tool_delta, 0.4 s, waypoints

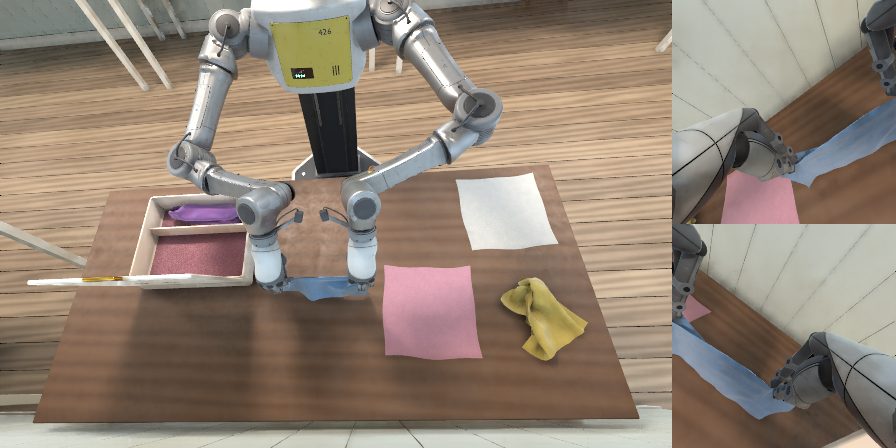R -213 838 253, 0 100 1, 2 1 -100, 0, tips 17 43 135, 27 53 135, 7 54 136, -12 51 132. L -18 838 256, 0 100 1, -1 -1 100, 0, tips 18 -45 135, 27 -54 136, 6 -55 136, -11 -51 132. Base. Camera 999, -8 89 44, 100 9 0

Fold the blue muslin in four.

R499495503t503523491i495487494m499491495r500501500 L500505502t502477490i494514494m499507497r500499500 B500500500
